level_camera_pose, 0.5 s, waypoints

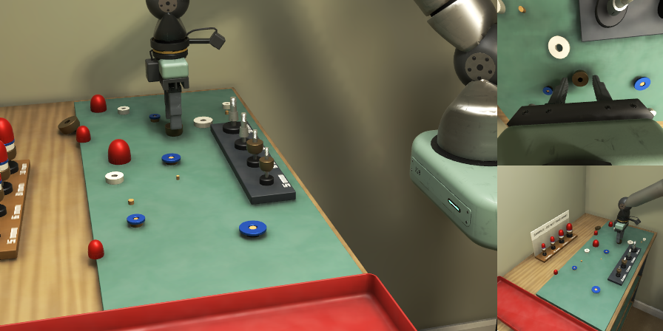R -144 530 1400, 0 100 0, 24 0 -97, 47. Camera 1435, 0 41 91, 100 1 0
R464633600500600500524500403047

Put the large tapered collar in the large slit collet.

R464637600
